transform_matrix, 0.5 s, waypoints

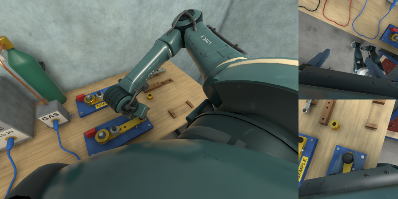R 331 -212 83, 15 -44 -89, -94 -34 1, 28. L 259 327 326, 0 0 -100, 0 -100 0, 110. Base. Head -41 50. Camera 87 -50 511, 49 -42 -77, -66 -76 0
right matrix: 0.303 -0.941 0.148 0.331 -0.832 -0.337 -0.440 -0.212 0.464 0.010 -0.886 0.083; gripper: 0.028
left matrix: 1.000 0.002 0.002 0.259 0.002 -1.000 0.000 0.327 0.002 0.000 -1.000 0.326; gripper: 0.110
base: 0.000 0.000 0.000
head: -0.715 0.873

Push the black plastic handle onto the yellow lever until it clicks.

right matrix: 0.299 -0.941 0.155 0.330 -0.829 -0.337 -0.445 -0.212 0.471 0.005 -0.882 0.072; gripper: 0.001
